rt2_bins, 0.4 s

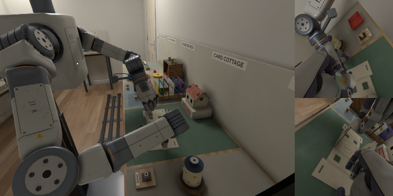R 446 -222 39, 0 8 -100, 4 100 8, 27, tips 16 18 106, 16 76 108, 6 43 75, -10 40 66, -21 39 60. L 404 -142 139, 18 3 -98, -18 98 0, 17, tips 15 -25 124, 15 -69 125, 6 -44 64, -9 -41 58, -21 -41 52. Base. Camera 336 -685 504, 11 88 -47, 99 -15 -5

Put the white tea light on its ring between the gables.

0 128 128 128 128 128 128 185 128 128 128 128 128 128 128 128 128 128 128 128 128 128 128 162 172 131 128 128 99 250 128 128 128 128 128 128 128 127 127 128 126 126 128 127 127 128 128 128
